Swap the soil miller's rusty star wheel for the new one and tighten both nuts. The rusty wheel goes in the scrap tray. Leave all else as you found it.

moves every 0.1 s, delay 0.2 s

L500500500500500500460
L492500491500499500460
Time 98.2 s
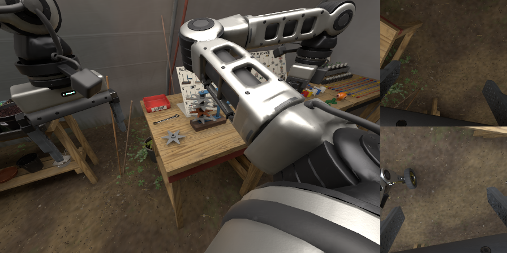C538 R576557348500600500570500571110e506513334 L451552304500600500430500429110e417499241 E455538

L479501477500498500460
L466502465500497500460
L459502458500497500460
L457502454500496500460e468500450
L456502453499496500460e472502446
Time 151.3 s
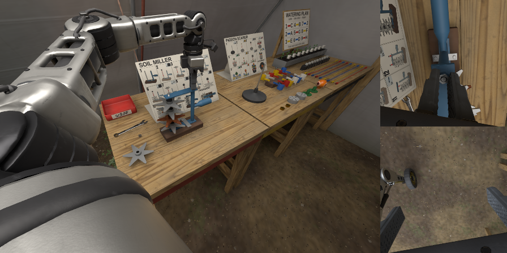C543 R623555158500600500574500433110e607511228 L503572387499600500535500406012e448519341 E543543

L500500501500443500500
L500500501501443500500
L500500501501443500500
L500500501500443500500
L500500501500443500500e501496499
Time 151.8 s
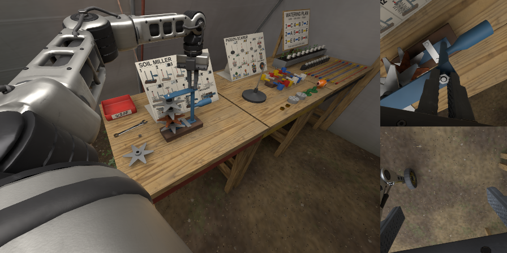C543 R623555158500600500574500433110e607511228 L503572386500600500599500488012e447519341 E542543

L500500501500444500500
L500500501500444500500
L500500501501443500500
L500500501501456500500
L500500501500479500500
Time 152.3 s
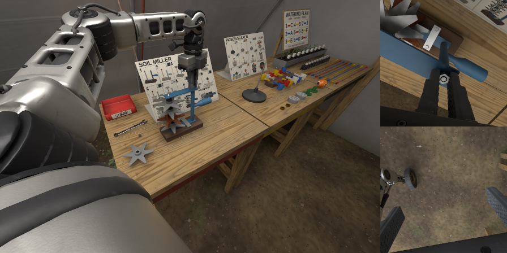C543 R623554158500600500574500433110e607511228 L503571387500600500557500582012e448517341 E542543

hold
hold
L500500501500501500510
hold
L500500500500504500500
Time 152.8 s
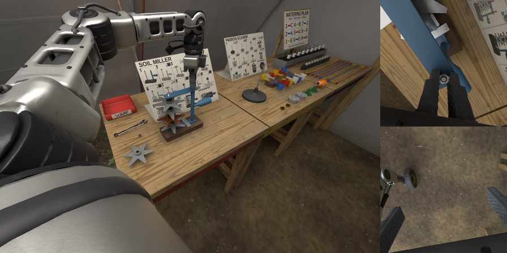C543 R623554158500600500574500433110e607511227 L503571387500600500520500598012e448517341 E542543

L500500500500524500500
L500500500500546500500
L499500500500555500500e499499500
L500500499500557500500
L500500499500557500500
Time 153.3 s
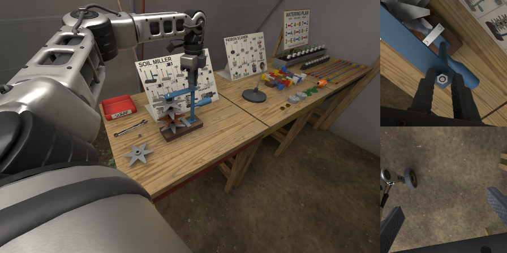C543 R623554158500600500574500433110e607510227 L503571387500600500554500584022e448518341 E542543

L500501500500557500500
L500500500500557500500
L500500500500556500500
L500500500500556500500e499499499
L500500500500557500500
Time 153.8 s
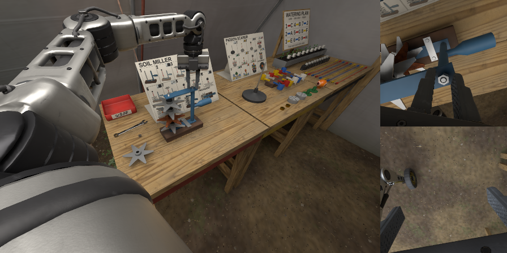C543 R623555158500600500574500433110e607511227 L503572387500600500600500491022e448519341 E542543

L501499500500557500500
L500500500500557500500
L500501500500557500500
L500500500500556500500
L500500500500556500500e500500500
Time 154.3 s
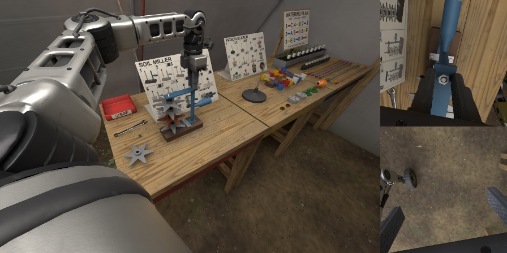C543 R623555158500600500574500433110e607511227 L503572387500600500538500408022e448519341 E543543

L500500500500557500500
L500500500500557500500
L500500500500557500500
L500500500500557500500e500499500
L500500500500556500500
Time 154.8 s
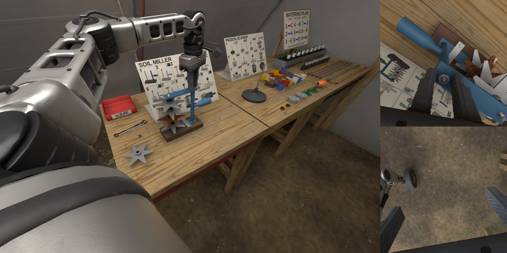C543 R623555158500600500574500433110e607511227 L503572387500600500436500423022e448520341 E542543

L500500500500556500500
L500501500500557500500
L500500500500557500500
L500499500500553501500
L500500500500532501500
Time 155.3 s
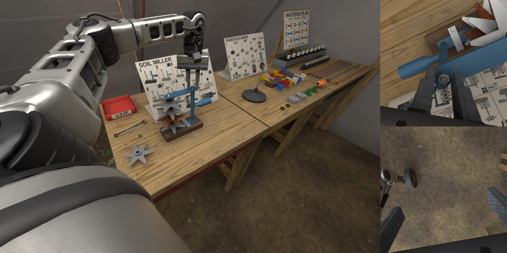C543 R623555158500600500574500433110e607511227 L503572387500600500402500522022e447521341 E542543

L500500500500511500478
hold
hold
hold
L500500500500495500500
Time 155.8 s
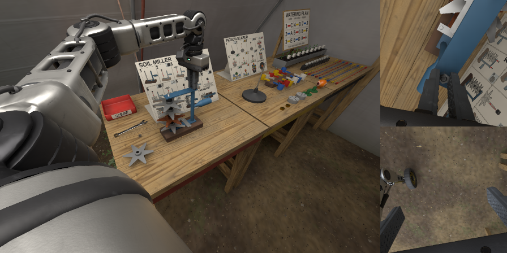C543 R623555158500600500574500433110e607511227 L503572387500600500426500567012e447522341 E542543

L500500500500475500500e500496499
L500500500500454500500
L500500500500446500500
L500500500500444500500
L500500500500443500500
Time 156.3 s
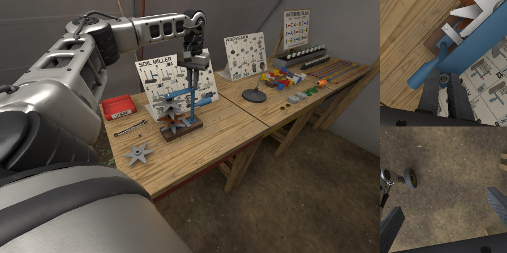C543 R623554158500600500574500433110e607511227 L503571387500600500406500535012e448520341 E543543

L500500500500443500500
L500500500500444500500e499497499
L500500500501444500500
L501500500501443500500
L501500501500443500500
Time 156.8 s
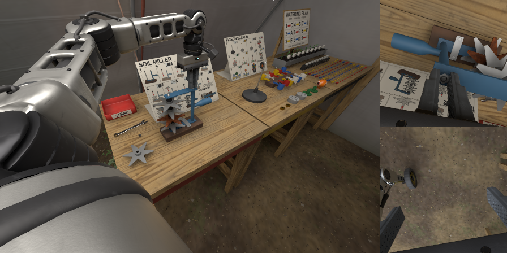C543 R623554158500600500574500433110e607511227 L503571387500600500425500434012e448520341 E543543

L501500501500443499500e500495499
L501500501501443499500
L501500501501444500500
L501500501501444500500
L501500501501443500500
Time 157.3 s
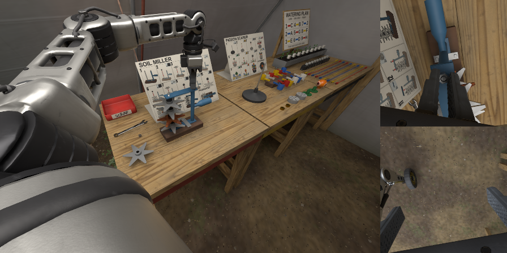C543 R623555158500600500574500433110e607511228 L503571387500600500525500403012e448519341 E542543

L501500501501443500500
L500500501501443500500
L500500502501443499500
L500500502500443499500e499497499
L500500502500443500500
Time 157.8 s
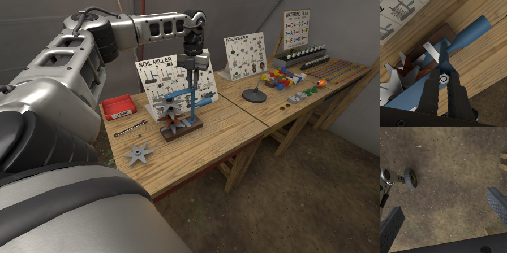C543 R623554158500600500574500433110e607511228 L503571386500600500597500477012e448519341 E543543

L500500502501443500500
L500500502501444500500
L500500501500444500500e501495499
L500500501500447500500
L499500501500467500500
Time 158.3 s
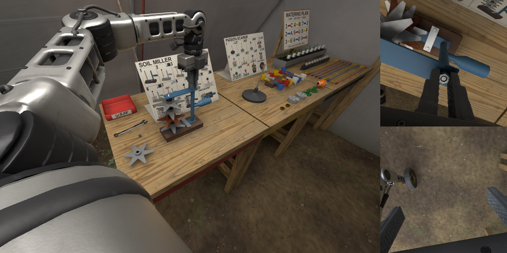C543 R623555158500600500574500433110e607511228 L503571387500600500566500575012e448518341 E542543

L499500501500489500500
hold
hold
L500500501500500500510
hold
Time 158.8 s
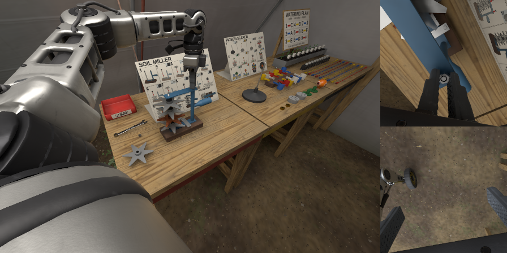C543 R623554158500600500574500433110e607511227 L503571387500600500520500598012e448516340 E542543

hold
hold
L500500500500513500500
L499500500500536500500
L499500500500552500500
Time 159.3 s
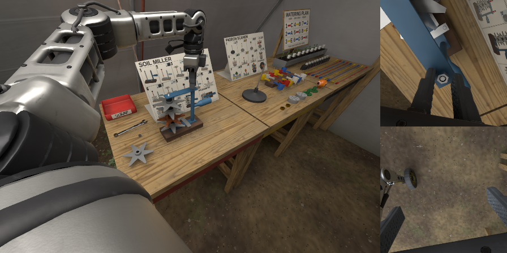C543 R623554158500600500574500433110e607510227 L503571387500600500523500597022e448516340 E542543

L500501500500556500500
L500500500501557500500
L500500500501557500500
L500500500500557501500e501499500
L500500500500557501500
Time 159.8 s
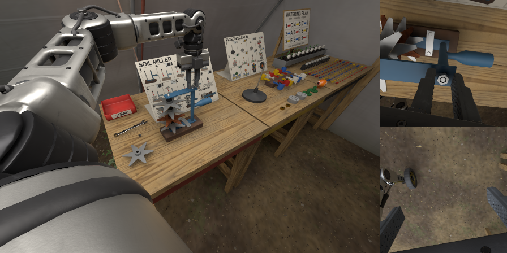C543 R623554158500600500574500433110e607511227 L503571387500600500594499534022e447518341 E542543

L501500500500557500500
L500501500500556500500
L500499500500556500500
L500500500500557500500e500499500
L500500500500557500500
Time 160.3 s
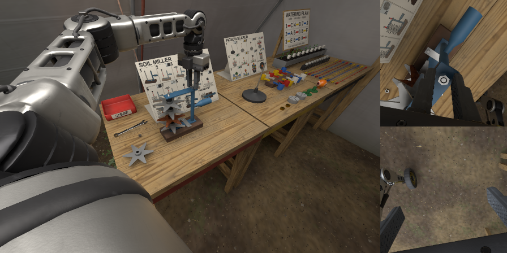C543 R623555158500600500574500433110e607511227 L503571387500600500574500433022e448519341 E542543

L500500500500557500500
L500500500500556501500
L500500500500556501500
L500500500500557500500
L500500500499557500500e501498500
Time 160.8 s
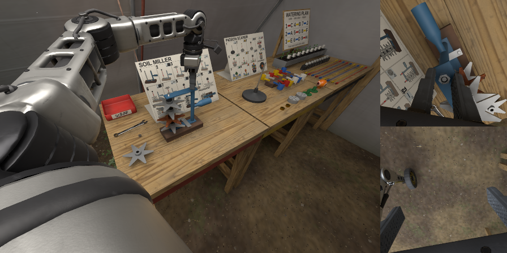C543 R623555158500600500574500433110e607511227 L503571387500600501474500403022e448520341 E543543

L500500500499557500500
L500500500500557500500
L499500500500556500500
L500500500500556500500
L500500500500557500500
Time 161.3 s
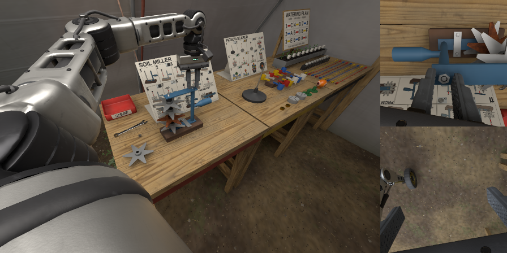C543 R623555158500600500574500433110e607511227 L503571387500600500402500479022e448520341 E542543

L500500500500557500500
L500500500500543500500
L500500500500520500500
L500500500500505501478
hold
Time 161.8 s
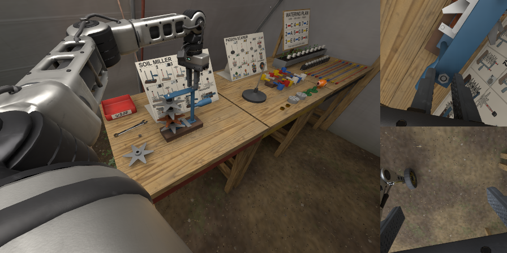C543 R623555158500600500574500433110e607511227 L503571387500600500424500565022e447522341 E543543

hold
hold
L500500500500487500500e498496498
L500500500500464500500
L500500500500449500500
L500500500501444500500
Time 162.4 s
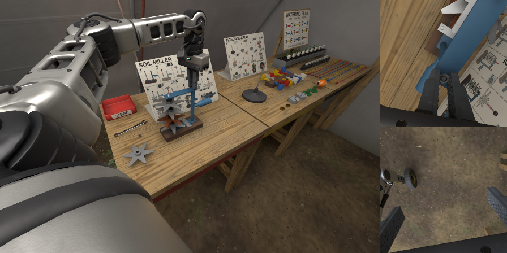C543 R623555158500600500574500433110e607511227 L503571387500600500420500560012e448521341 E543543

L500500500501443500500
L500500500500443499500
L500500500500443499500e499495499
L500500500500444500500
L500500500500444500500
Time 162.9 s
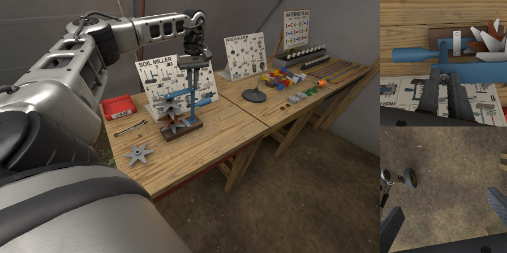C543 R623554158500600500574500433110e607511227 L503571387500600500408500461012e448521341 E543543

L501500500500443500500
L501500501500443500500
L501500501501443500500
L501500501501443500500
L501500501501444499500
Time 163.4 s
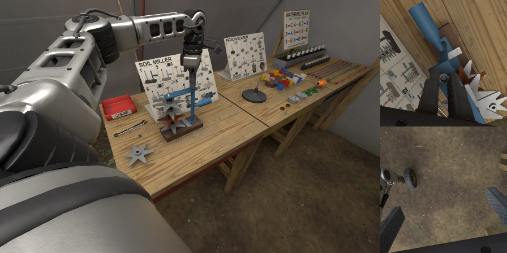C543 R623555158500600500574500433110e607511228 L503571387500600499492499400012e448520341 E543543

L501500501501444499500e500496500
L501500501501443500500
L501500501501443500500
L500500502500443500500
L500500502500443500500
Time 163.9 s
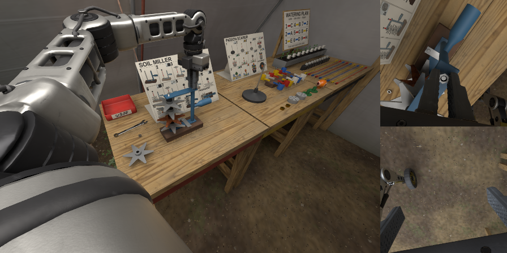C543 R623555158500600500574500433110e607511228 L503571387500600500585500447012e448519341 E543543

L500500502501443500500e500496499
L500500502501443500500
L500500502501443500500
L500500502501444500500
L500500501501444500500
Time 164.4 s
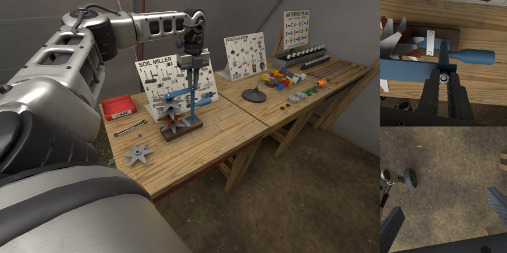C543 R623554158500600500574500433110e607511228 L503571387500600499586500551012e448517341 E542543

L500500501501456500500
L499500501500479500500
hold
hold
L500500501500500500510
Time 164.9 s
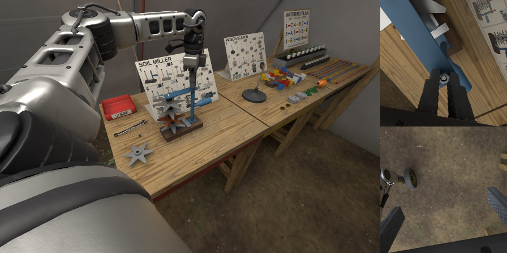C543 R623554158500600500574500433110e607510227 L503571387500600500521500598012e448517341 E543543

hold
hold
hold
L500500500500504500500
L500500500500524500500e501497500
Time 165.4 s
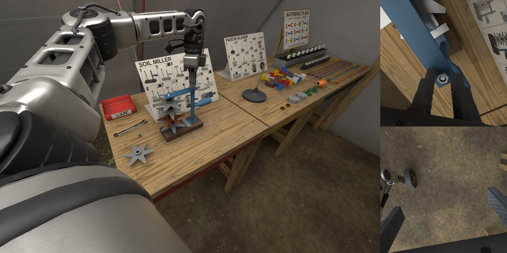C543 R623554158500600500574500433110e607511227 L503571387500600500520500598022e448517341 E543543

L499500500500546500500
L500500500500555500500
L500501500500557500500
L500500500500557500500
L500500500500557500500
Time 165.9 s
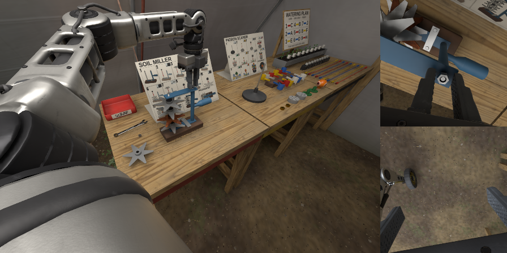C543 R623554158500600500574500433110e607511227 L503571387500600500578500563022e448517341 E543543

L500500500500557500500
L500500500500556500500e499498499
L500500500500556500500
L500500500500557500500
L500501500500557500500
